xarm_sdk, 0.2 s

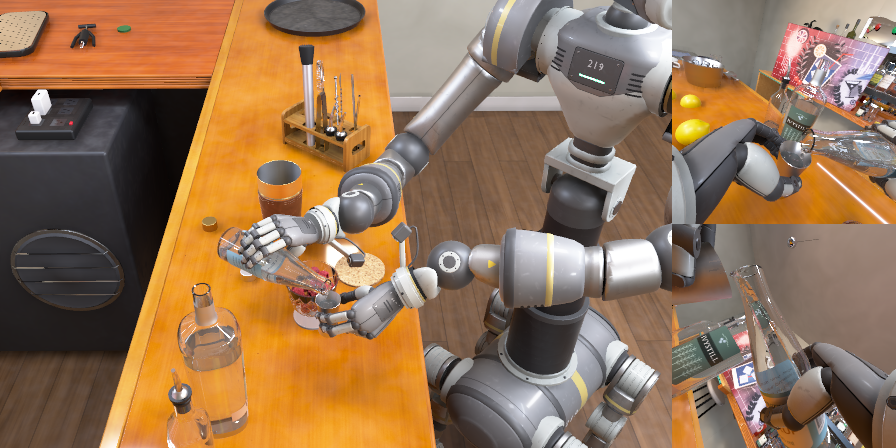R 708 -221 186, 82 -30 -48, 55 19 82, 42, tips 15 9 104, 17 66 105, 4 63 107, -11 66 102, -23 64 92. L 676 -86 157, 22 -82 -53, -96 -28 5, 25, tips 13 -20 104, 20 -58 105, 5 -57 105, -8 -35 48, -18 -34 44. Camera 1188 441 923, -55 -55 -63, -71 71 0
right.set_servo_cartesian([707.9, -220.6, 185.5, 120.6, 18.7, 80.4])
right.set_gripper_position(447)
right.move_thumb(15.2, 9.5, 104.3)
right.move_index(17.0, 65.9, 105.0)
right.move_middle(4.3, 63.0, 107.3)
right.move_ring(-10.7, 66.3, 102.2)
right.move_little(-23.2, 63.8, 91.5)
left.set_servo_cartesian([676.3, -86.1, 156.6, 174.9, -57.8, -69.1])
left.set_gripper_position(267)
left.move_thumb(12.8, -19.8, 104.2)
left.move_index(20.1, -58.0, 105.1)
left.move_middle(5.3, -57.5, 104.9)
left.move_ring(-8.0, -34.5, 47.9)
left.move_little(-17.8, -33.6, 43.9)

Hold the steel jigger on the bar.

right.set_servo_cartesian([707.2, -220.2, 186.6, 120.7, 18.7, 80.4])
right.set_gripper_position(294)
right.move_thumb(17.7, 56.5, 87.3)
right.move_index(17.1, 55.1, 104.5)
right.move_middle(4.1, 41.9, 100.2)
right.move_ring(-10.5, 60.9, 101.4)
right.move_little(-23.0, 61.8, 91.5)
left.set_servo_cartesian([675.8, -85.9, 157.0, 174.9, -57.9, -69.1])
left.set_gripper_position(109)
left.move_thumb(13.5, -32.3, 101.5)
left.move_index(19.4, -51.5, 103.8)
left.move_middle(5.0, -51.4, 102.6)
left.move_ring(-8.0, -34.2, 48.3)
left.move_little(-17.5, -33.6, 43.9)
